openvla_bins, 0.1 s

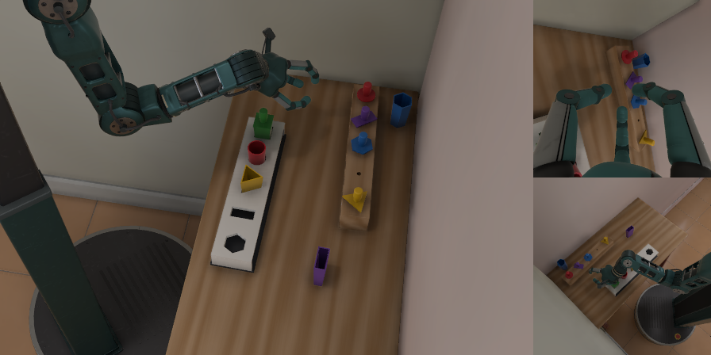R 88 -205 1706, 74 17 65, 55 40 -73, 37, tips 0 -27 152, 23 13 152, -23 14 152. Base. Camera 2247, 0 -56 -83

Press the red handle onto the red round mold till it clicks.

144 123 132 128 130 131 63 128 128 128 128 128 128 128 128 128 128 128 128
